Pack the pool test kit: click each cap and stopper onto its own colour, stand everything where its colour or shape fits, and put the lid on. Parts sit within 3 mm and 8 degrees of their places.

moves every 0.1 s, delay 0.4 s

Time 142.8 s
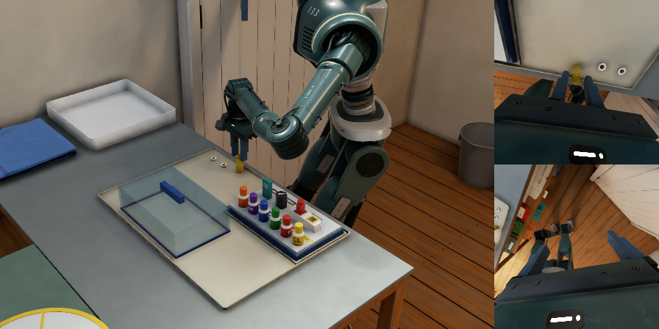C532 R497661754500600500498500600110e551604806 L494731638500600501436499577028e524675568

L499485497500501500500
L498471492500503500500
L501462482500504500500
L507458472500505500500
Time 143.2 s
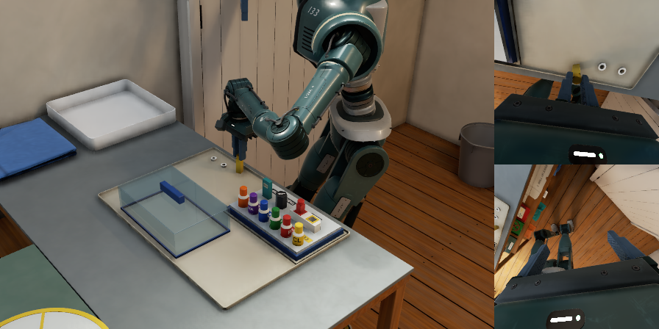C532 R497661754500600500498500600110e551604806 L494731638500600501436499577016e524675568

L513462463500505500500
L517469457500505500500
L521477453499506500500
L524484451499506499500
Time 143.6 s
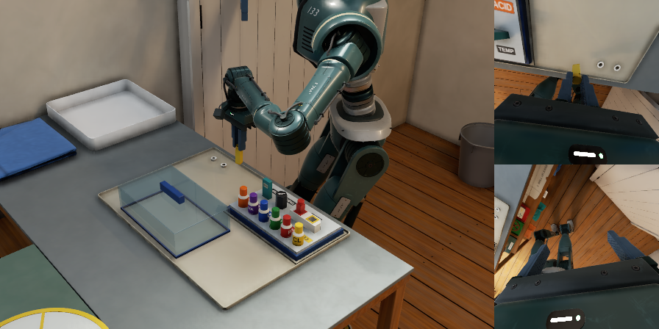C532 R497661754500600500498500600110e551604806 L495716631499600501440499580016e527667562

L526491451500505499500
L527495450500505500500
L529498451500506500500
L531500452499506500500
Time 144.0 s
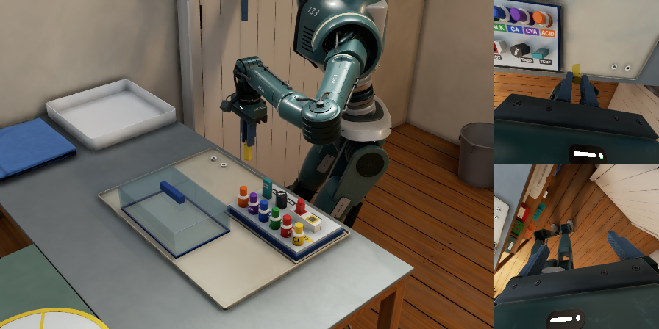C532 R497661754500600500498500600110e551604806 L501706614499600501446499584016e541656552

L533500452499505500500e560457516
L535500454500505500500e554464522
L536500456500505500500
L538502458499506499500
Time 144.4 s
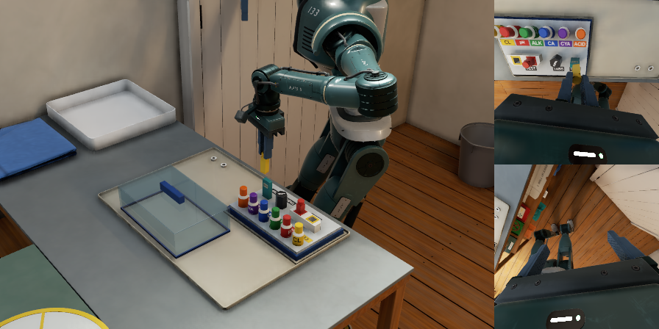C532 R497661754500600500498500600110e551604806 L514705590499600501454499589016e576631548

L537510463499506499500
L533519469500505500500
L525525481500505500500
L515525492500504500500
